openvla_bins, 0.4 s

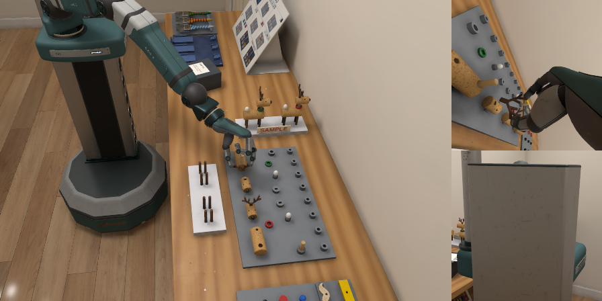R 45 35 1077, 11 99 12, 97 -8 -24, 26, tips 15 18 124, 15 74 125, 6 44 67. Base. Camera 1707, 2 -71 -71

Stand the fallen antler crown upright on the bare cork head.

135 129 128 82 91 124 31 128 128 128 128 128 128 128 128 128 128 128 128
